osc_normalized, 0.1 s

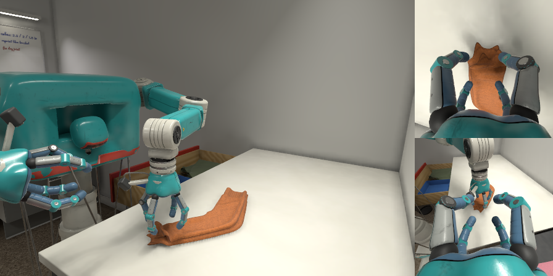R 463 -224 1009, 18 94 -28, 67 -33 -67, 50, tips 0 -32 123, 31 0 123, 0 31 123, -31 0 124. L 484 -38 848, 0 -1 -100, -96 -26 0, 69, tips 0 41 123, 41 0 123, 0 -41 123, -41 0 123. Base. Camera 899 -435 1177, -58 79 -21, 81 59 2

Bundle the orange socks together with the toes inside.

[0.000, 0.000, 0.000, 0.000, 0.000, 0.000, 0.21, 0.000, 0.000, 0.000, 0.000, 0.000, 0.000, 0.000, 0.000, 0.000, 0.000, 0.000, 0.000, 0.000, 0.000, 0.000, 0.000, 0.000, 0.000, -0.11, 0.000, 0.000, 0.000, 0.000, 0.000, 0.000, 0.000, 0.000, 0.000, 0.000, 0.000, 0.000, 0.000, 0.000, 0.000]
